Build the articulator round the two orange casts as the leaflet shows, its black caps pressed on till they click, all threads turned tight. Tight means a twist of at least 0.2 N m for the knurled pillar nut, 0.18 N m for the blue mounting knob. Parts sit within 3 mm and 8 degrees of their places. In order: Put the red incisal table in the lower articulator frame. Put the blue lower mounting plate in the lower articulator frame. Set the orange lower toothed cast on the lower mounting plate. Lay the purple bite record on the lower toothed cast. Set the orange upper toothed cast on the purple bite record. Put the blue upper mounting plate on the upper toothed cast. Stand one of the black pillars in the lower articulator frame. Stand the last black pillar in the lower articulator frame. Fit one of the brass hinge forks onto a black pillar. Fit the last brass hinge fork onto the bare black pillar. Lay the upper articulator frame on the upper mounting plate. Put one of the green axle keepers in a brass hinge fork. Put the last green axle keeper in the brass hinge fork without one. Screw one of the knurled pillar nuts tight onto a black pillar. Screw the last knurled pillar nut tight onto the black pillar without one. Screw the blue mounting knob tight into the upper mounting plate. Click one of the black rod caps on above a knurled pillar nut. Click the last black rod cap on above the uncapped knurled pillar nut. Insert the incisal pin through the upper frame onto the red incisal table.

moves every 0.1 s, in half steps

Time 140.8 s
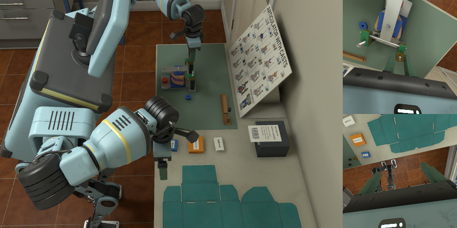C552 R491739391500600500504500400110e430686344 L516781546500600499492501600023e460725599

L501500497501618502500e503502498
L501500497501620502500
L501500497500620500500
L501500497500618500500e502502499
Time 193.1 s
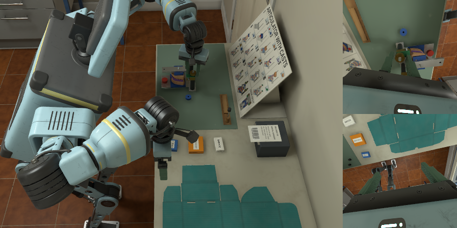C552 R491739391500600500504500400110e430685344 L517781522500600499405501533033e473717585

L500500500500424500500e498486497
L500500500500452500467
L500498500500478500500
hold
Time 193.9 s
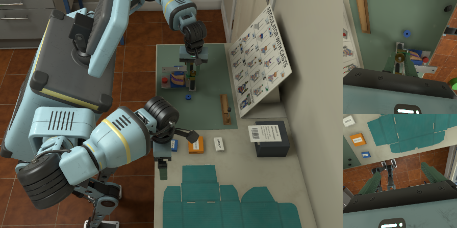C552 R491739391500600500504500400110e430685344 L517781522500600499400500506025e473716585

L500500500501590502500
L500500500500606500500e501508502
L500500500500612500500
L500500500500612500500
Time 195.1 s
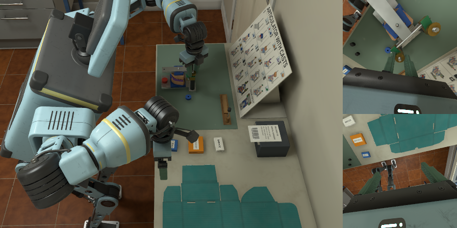C552 R491739391500600500504500400110e430685344 L517781522500600501586500551025e474723586

L501500497498612501500e502506499
L501500497498612501500
L501500497500612500500
L501500497501612502500e499504503
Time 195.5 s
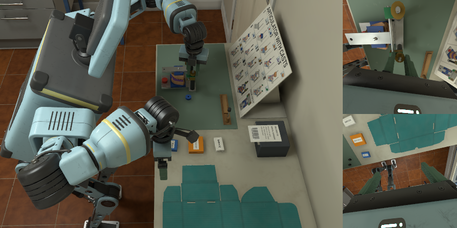C552 R491739391500600500504500400110e430685344 L518781522500600501595500469025e474725586

L501500497499612503500
L501500497499612503500
L499500498498612501500
L499500498500612500500e498500501
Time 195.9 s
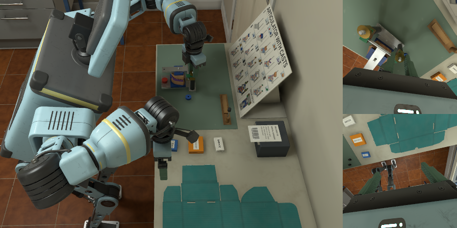C552 R491739391500600500504500400110e430685344 L518781522501600500549500413025e474727586

L499500498501612502500
L499500498501612502500
L499500498501612502500
L499500498500600500500
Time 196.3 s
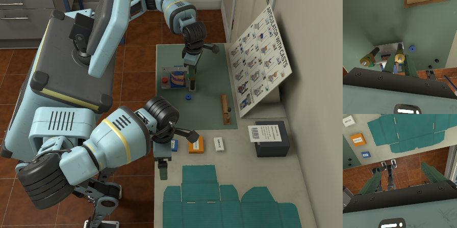C552 R491739391500600500504500400110e430685344 L518781522501600500459500409025e474728586

L499500498500576500500e502500499
L499500498500548500500
L499500498500522500500
hold
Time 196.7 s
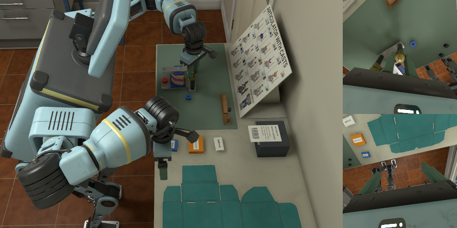C552 R491739391500600500504500400110e430685344 L518781522501600499433500426025e474728587

hold
L500500500500498500510
L500500500500498500508
hold
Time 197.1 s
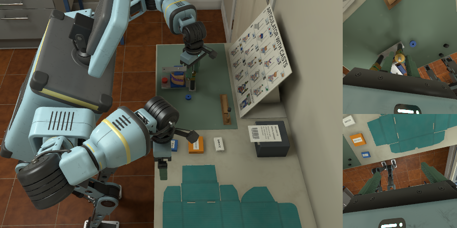C552 R491739391500600500504500400110e430685344 L518781522501600499433500425033e474728587

L500500500
L500500500500496500500
L500500500500476500500
L500500500500452500500
L500500500500424500500
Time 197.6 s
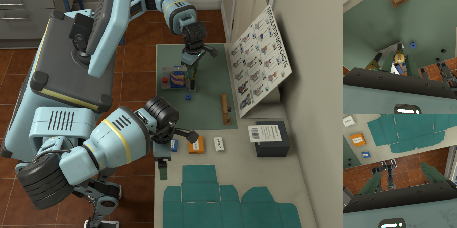C552 R491739391500600500504500400110e430685344 L517781522501600499443500418033e474728587

L500500500500400500500e502492499
L500500500500390500500
Re498498501 L500500500500388500500e499488498
L498502501500388500500
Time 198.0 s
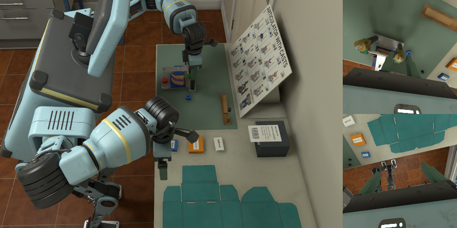C552 R491739391500600500504500400110e430685344 L517782522500600500525500403033e474726586

L500498500499388498500
L500500500499388498500e499490498
L500500500500388500500
L500498500500388500500
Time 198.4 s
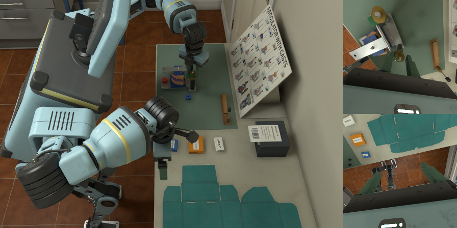C552 R491739391500600500504500400110e430685344 L517781522500600501589500454033e474725586

L500500500500388500500
L500500500499388498500e499490498
L500500500499388498500
L500498500500388500500
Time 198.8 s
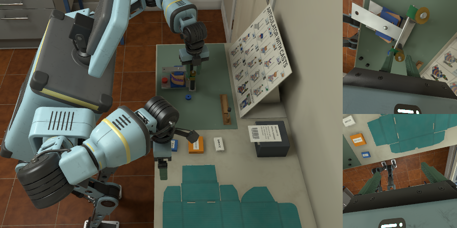C552 R491739391500600500504500400110e430685344 L518781522500600500593500536033e474723586

L498502501500388500500e499490498
L500500500500388500500
L500500500500390500500
L500500500500390500500
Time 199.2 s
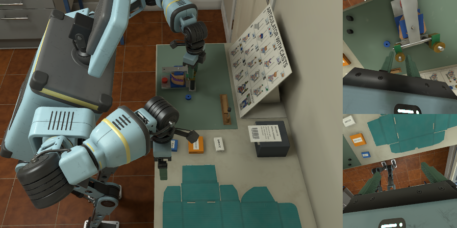C552 R491739391500600500504500400110e430685344 L517781522499600500535501594033e474722585

L500500500502388499500e496484500
L500500500502388499500
L499500498499388498500
L499500498499388498500
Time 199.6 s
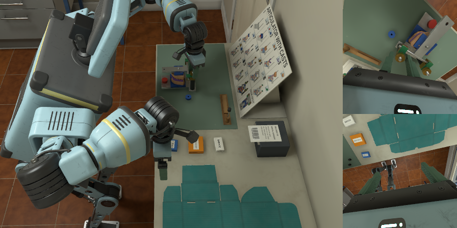C552 R491739391500600500504500400110e430685344 L517781522500600499453501588033e473720585

L500500500500388500500e498484497
L502500499500388500500
L502498499500392500500
L500500500500412500500
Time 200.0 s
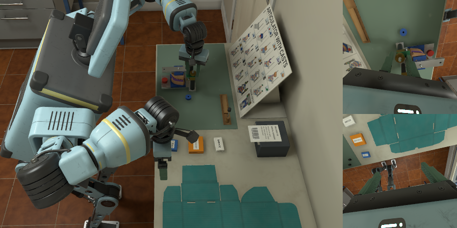C552 R491739391500600500504500400110e430685344 L517781522500600499406500533033e473717585

L500500500500438500467
L500500500500468500500
L500500500500490500500
L500500500500498500500
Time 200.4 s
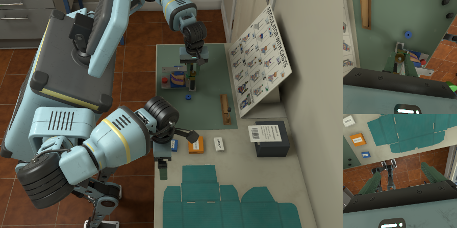C552 R491739391500600500504500400110e430685344 L517781522500600499400500495025e473717585

L500500500500504500500
L500500500500524500500
L500500500500548500500
L500500500500578500500e502504499
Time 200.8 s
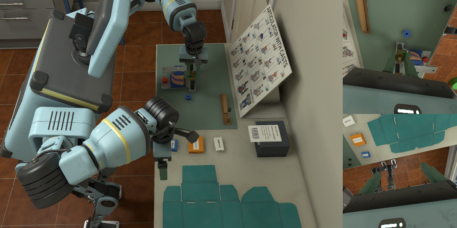C552 R491739391500600500504500400110e430685344 L517781522500600499401500513024e473717585

L500500500500600500500
L500500500500608500500
L500500500500612500500e501508502
L500500500501612502500
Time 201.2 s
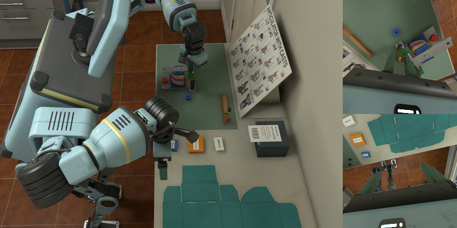C552 R491739391500600500504500400110e430685344 L517781522500600499440501580024e473719585

L502500499501612502500
L502500499500612500500
L502500499500612500500e501508502
L502500499500612500500
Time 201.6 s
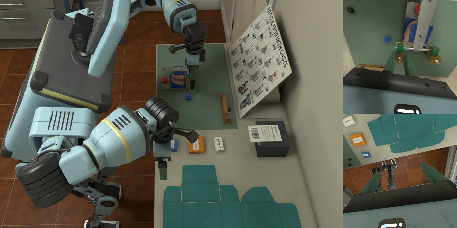C552 R491739391500600500504500400110e430685344 L517781522499600500520500598024e474721585

L502500499500612500500e502504499
L499500498498612501500
L499500498499612503500
L499500498501612502500e503508498
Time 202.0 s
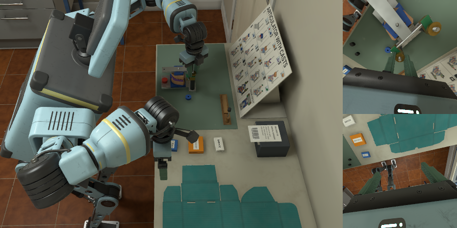C552 R491739391500600500504500400110e430685344 L517781522500600501586500550023e474723586

L499500498500610500500
L500500500499610503500
L500500500499612503500e502504499
L500500500501612502500
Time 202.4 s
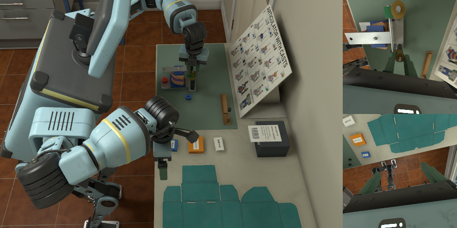C552 R491739391500600500504500400110e430685344 L517781522500600501595500469023e474725586

L499500498500612500500
L499500498501612502500e502506499
L499500498501612502500
L500500500501612502500
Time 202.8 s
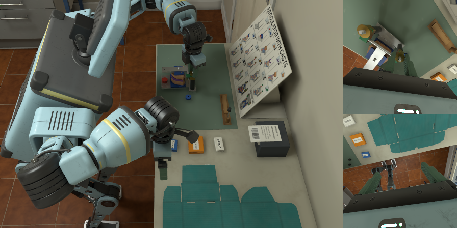C552 R491739391500600500504500400110e430685344 L517782522501600501550500413023e474726586

L500500500501612502500e500502500
L499500498501612502500
L499500498501608502500
L499500498501588502500
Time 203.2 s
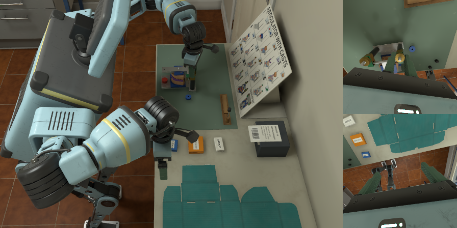C552 R491739391500600500504500400110e430685344 L517782522501600500468500405023e474728587

L499500498501564502500
L501500497500534500500
L501500497500512500500
hold
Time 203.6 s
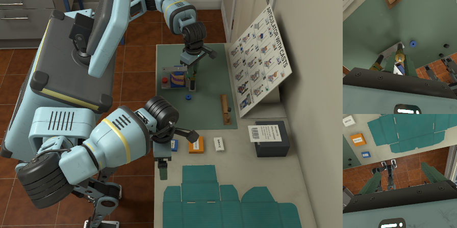C552 R491739391500600500504500400110e430685344 L517782522501600499434500425023e474729587

hold
L500500500500498500510
hold
hold
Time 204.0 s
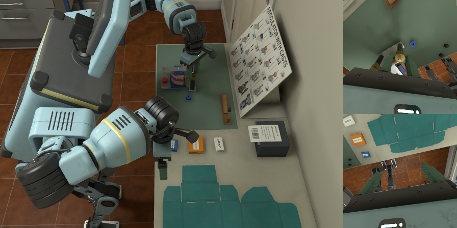C552 R491739391500600500504500400110e430685344 L517782522501600499434500425033e474729587

hold
L500500500500496500500
L500500500500476500500e502492496
L500500500500452500500
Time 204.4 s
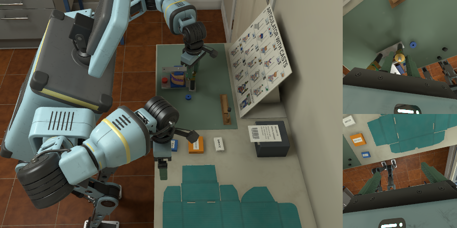C552 R491739391500600500504500400110e430685344 L517782522501600500444500417033e474728587

L500500500500424500500
L500502500500400500500e502494499
Re502504496 L500500500500390500500
L500500500499388498500
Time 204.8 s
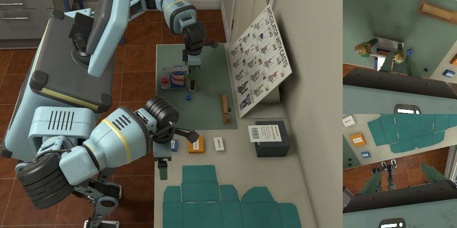C552 R491739391500600500504500400110e430685344 L517782522500600500515500401033e474727586

L500500500499388498500e499492498
L500498500500388500500
L500500500500388500500
L500500500499388498500e499488498
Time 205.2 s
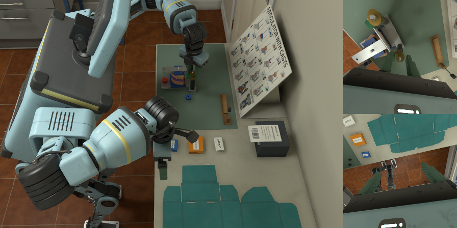C552 R491739391501600500504500400110e430686344 L518782522500600501584500446033e474726586

L500500500500388500500
L500500500500390500500
L498502501500388500500
L500500500499388498500e499492498
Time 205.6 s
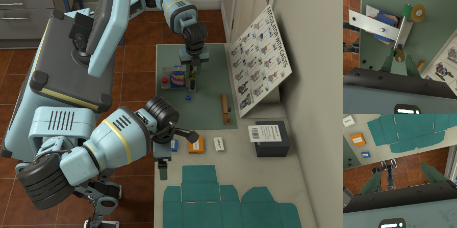C552 R491739391500600500504500400110e430685344 L517782522499600500596501527033e474724586

L500500500499388498500
L499498498500388500500
L500498500500388500500e499490498
L500500500500390500500
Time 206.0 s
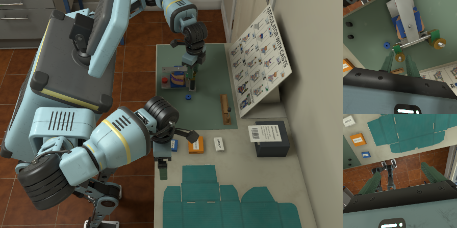C552 R491739391500600500504500400110e430686344 L517782522499600500553501585033e474722586

L500500500500390500500
L500500500502388499500e497486499
L500500500502388499500
L499500498500388500500
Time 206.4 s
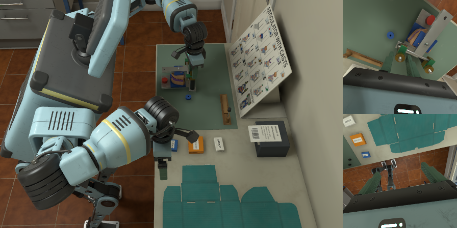C552 R491739391500600500504500400110e430685344 L517782522499600500462500592033e474720585

L500500500499388498500e497490499
L501500502499388498500
L500500500500388500500
L500500500500392500500e500488496
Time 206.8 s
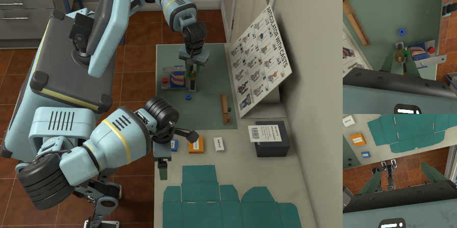C552 R491739391500600500504500400110e430686344 L517782522500600499409500542033e473718585

L500500500500412500500
L499500498500438500467
L500500500500468500500
L500500500500488500500
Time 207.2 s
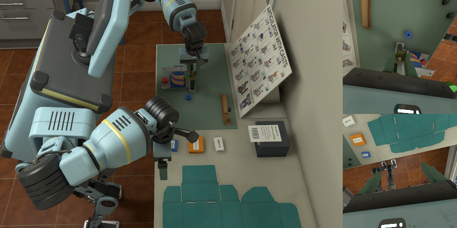C552 R491739391500600500504500400110e430686344 L517782522500600499400500494023e473717585

hold
L500500500500506500500
L500500500500526500500
L500500500500550500500
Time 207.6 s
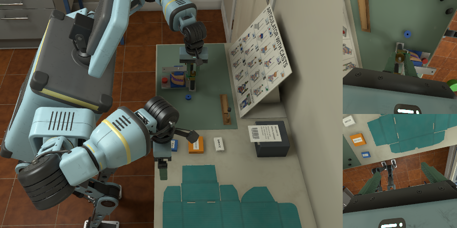C552 R491739391500600500504500400110e430686344 L517782522500600499400500507023e473717585

L500500500500580500500e499504503
L500500500501604502500
L500500500501614502500
L500500500501616502500e503510501
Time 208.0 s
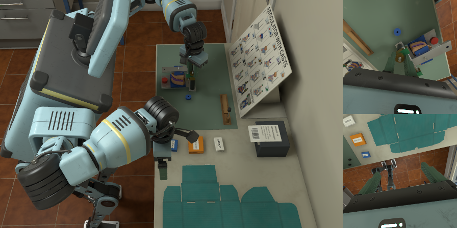C552 R491739391500600500504500400110e430685344 L517782522500600499426500567023e473719585

L500500500500614500500
L502500499500614500500
L502500499501616502500e503506498
L502500499500616500500
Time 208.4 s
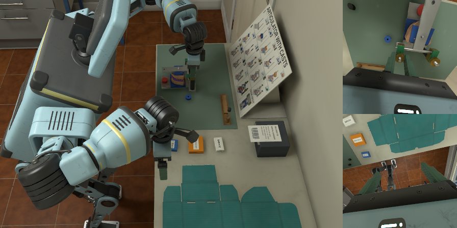C552 R491739391500600500504500400110e430686344 L517782522499600500503500600023e474721585

L502500499500616500500
L502500499500616500500e503506498
L502500499500616500500
L501500497500612500500
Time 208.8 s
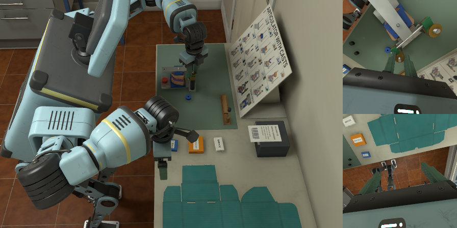C552 R491739391500600500504500400110e430685344 L517782522500600501585500553023e474723586

L501500497500600500500
L501500497501586502500e502504499
L501500497501566502500
L501500497498550501500
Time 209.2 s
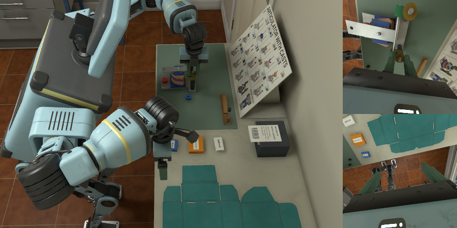C552 R491739391500600500504500400110e430686344 L517782523500600501600500497023e474725586

L501500497498544501500
L501500497500542500500
L501500497500540500500e501494497
L501500497500540500500
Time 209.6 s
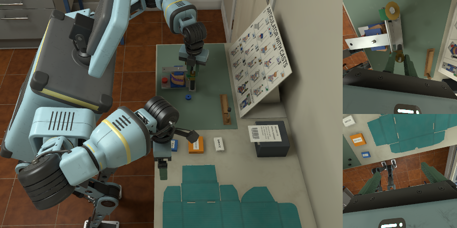C552 R491739391500600500504500400110e430686344 L518782523500600501594500466023e474725586

L501500497500542500500
L499500498500542500500
L499500498501540502500
L499500498501540502500
